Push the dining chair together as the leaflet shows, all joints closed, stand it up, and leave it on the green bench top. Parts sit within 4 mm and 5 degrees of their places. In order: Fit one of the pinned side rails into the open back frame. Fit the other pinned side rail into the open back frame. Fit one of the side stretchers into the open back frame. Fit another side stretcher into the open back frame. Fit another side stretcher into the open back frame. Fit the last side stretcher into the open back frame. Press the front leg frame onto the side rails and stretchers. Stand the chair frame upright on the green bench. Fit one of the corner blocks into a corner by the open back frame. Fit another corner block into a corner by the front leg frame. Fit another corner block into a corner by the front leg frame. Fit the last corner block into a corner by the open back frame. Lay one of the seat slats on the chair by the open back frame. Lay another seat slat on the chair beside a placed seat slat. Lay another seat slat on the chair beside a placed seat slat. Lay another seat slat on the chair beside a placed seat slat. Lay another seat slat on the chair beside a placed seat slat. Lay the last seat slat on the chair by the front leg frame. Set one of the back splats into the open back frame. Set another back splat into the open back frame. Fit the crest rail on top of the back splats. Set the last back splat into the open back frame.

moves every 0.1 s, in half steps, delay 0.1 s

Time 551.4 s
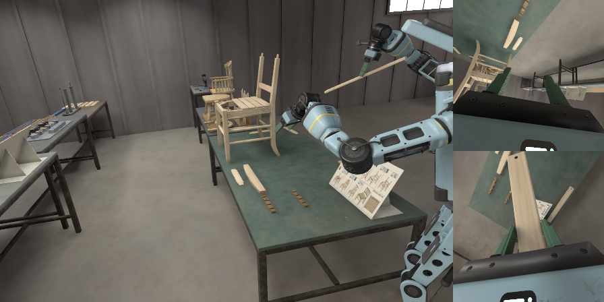C521 R673553636476596517557500582051e749544638 L554597565462570561415500447070e597592467

B502500497
B500500501
hold
hold
hold
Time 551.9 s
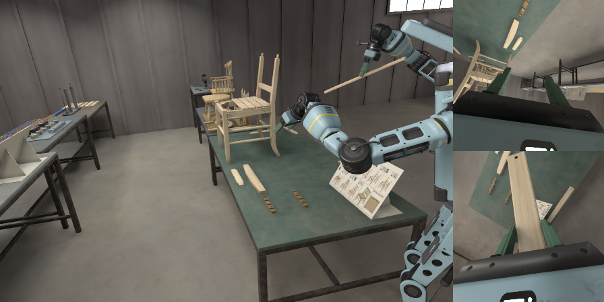C521 R673553636476596517557500582051e749544638 L554597565462570561415500447070e597592467

hold
hold
hold
hold
hold
hold
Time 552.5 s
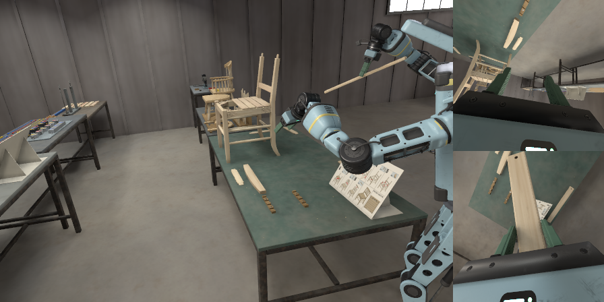C521 R673553636476596517557500582051e749544638 L554597566462570561415500447070e597592467

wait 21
B502501498
B504502495
B505503494
B504503495
B498500501
